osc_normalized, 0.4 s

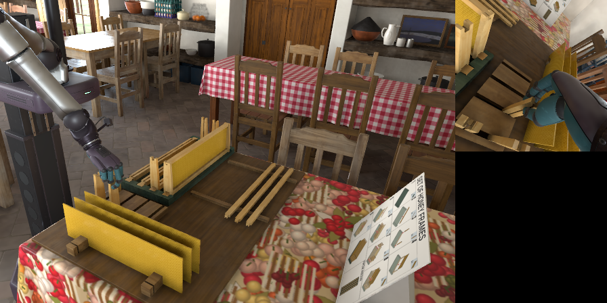R 458 -107 891, 0 0 -100, 100 0 0, 5, tips 15 36 124, 24 56 126, 7 56 126, -10 40 64, -21 39 58. Base. Camera 1234 -802 1526, -41 79 -45, 88 48 5

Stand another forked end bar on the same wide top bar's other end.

[0.001, 0.001, 0.189, 0.000, 0.000, 0.000, 1.00, 0.000, 0.013, -0.006, -0.004, -0.014, -0.004, 0.000, -0.016, -0.010, 0.000, -0.001, -0.017, 0.003, 0.000, -0.011, 0.000, 0.000, 0.000]
